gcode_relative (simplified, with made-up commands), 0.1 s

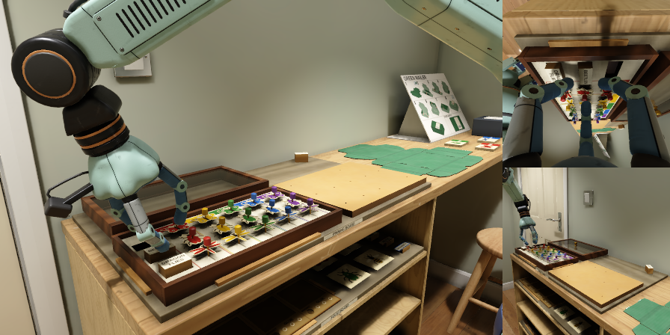R 407 364 73, 3 -40 -92, 85 -47 23, 43, tips 0 -30 147, 25 15 147, -25 14 147. Base. Camera -35 561 291, 74 -62 -27, -65 -76 -3

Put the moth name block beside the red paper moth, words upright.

G91 G1 X3.2 Y-8.4 Z5.4 A0.0 B0.0 C1.5 S60.9
